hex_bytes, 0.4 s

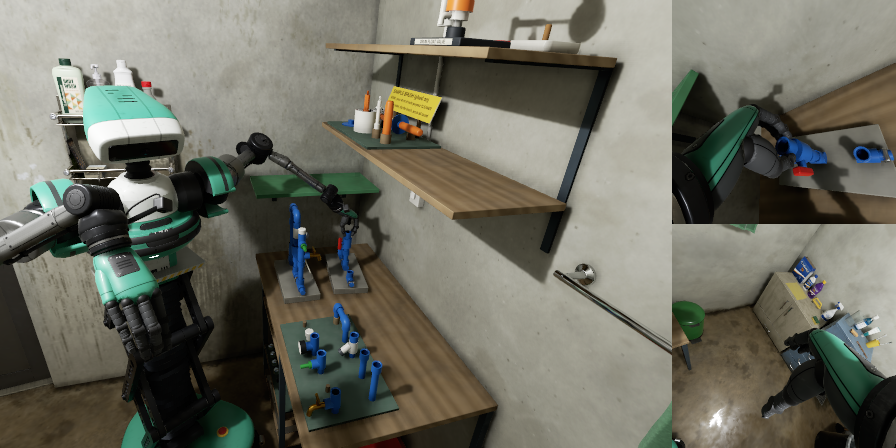R -286 437 497, 0 100 0, 72 0 -69, 96, tips 15 -12 123, 21 106 124, 4 106 125, -13 107 122, -28 104 102. L 101 722 1474, -1 100 2, -84 0 -54, 21, tips 15 -28 124, 23 -63 125, 6 -65 125, -10 -43 56, -22 -42 50. Base. Camera 939, 3 42 91, 100 -7 0

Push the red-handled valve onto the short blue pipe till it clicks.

8008008008008008000008008008008008008008008008008008008008008008007F881680180E7FFA9BEE3800800800800800800800800800800800800800800800800800800
